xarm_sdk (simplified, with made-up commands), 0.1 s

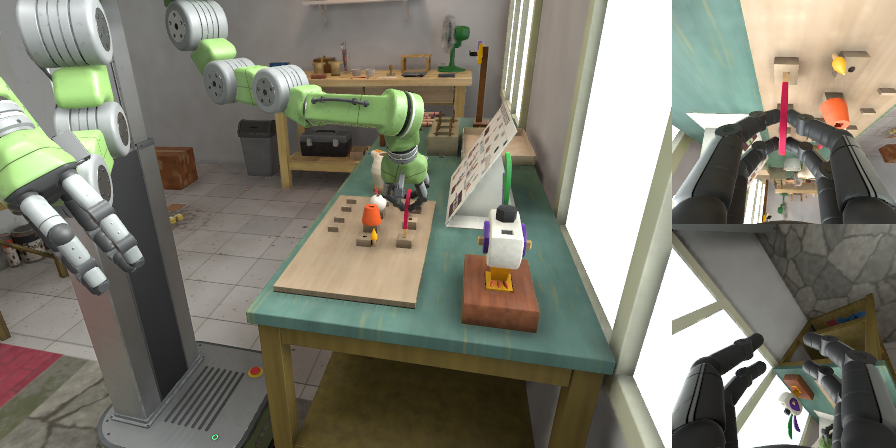R 410 -551 274, 57 -2 -82, -69 53 -49, 44, tips 19 -30 147, 18 30 146, -18 30 146, -18 -30 147. L 621 78 117, 1 51 -86, -100 0 -1, 1, tips 19 8 145, 18 -9 146, -18 -10 146, -18 7 146. Base. Camera 742 -859 490, -27 87 -41, 96 28 -4
right.set_servo_cartesian([409.7, -551.0, 273.9, -149.2, 16.6, -117.5])
right.set_gripper_position(295)
right.move_thumb(18.7, -30.1, 147.0)
right.move_index(18.4, 29.7, 146.5)
right.move_middle(-18.4, 30.1, 146.5)
right.move_ring(-18.4, -30.1, 146.8)
left.set_servo_cartesian([621.3, 78.2, 117.4, -179.4, 30.9, -89.8])
left.set_gripper_position(6)
left.move_thumb(18.5, 7.7, 145.5)
left.move_index(18.4, -9.2, 145.9)
left.move_middle(-18.4, -9.7, 145.9)
left.move_ring(-18.4, 7.2, 146.3)
base.move(0.0, 0.0, 0.0)

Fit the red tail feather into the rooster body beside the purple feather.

right.set_gripper_position(299)
right.move_thumb(18.7, -30.3, 147.0)
right.move_index(18.4, 30.1, 146.5)
right.move_middle(-18.4, 29.7, 146.7)
right.move_ring(-18.4, -30.5, 146.6)
left.set_servo_cartesian([620.5, 78.0, 150.4, -179.4, 30.9, -89.8])
left.set_gripper_position(0)
left.move_thumb(18.5, -24.0, 123.8)
left.move_index(18.4, 35.9, 108.9)
left.move_middle(-18.4, 35.7, 109.5)
left.move_ring(-18.4, -37.8, 109.4)
base.move(0.1, 0.0, 0.0)
